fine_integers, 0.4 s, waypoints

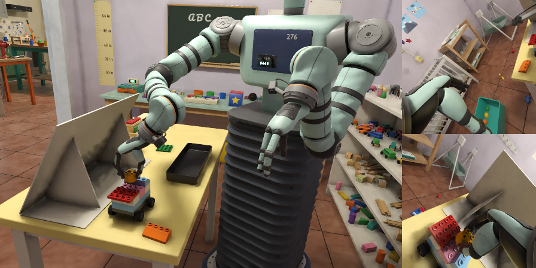R 550 -175 114, -1 1 -100, 55 -84 -1, 24, tips 12 20 104, 17 57 105, 3 57 105. L 471 173 243, 0 0 -100, -100 0 0, 81, tips 13 10 103, 18 -89 104, 3 -90 105. Base. Camera 938 341 457, -75 -57 -33, -61 79 5
54976,-17460,11422,-29987,-8942,106,2406,1200,2022,10410,1696,5677,10518,278,5698,10502,47062,17278,24329,22208,-22202,-31,8060,1273,1034,10331,1781,-8904,10426,343,-8953,10525,0,0,0

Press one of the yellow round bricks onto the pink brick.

54935,-17557,9775,-29970,-8972,67,915,1432,4726,9411,1651,3825,9911,333,4757,10205,47063,17267,24328,22213,-22207,-39,8060,1273,1034,10331,1781,-8904,10426,343,-8953,10525,10,-3,3
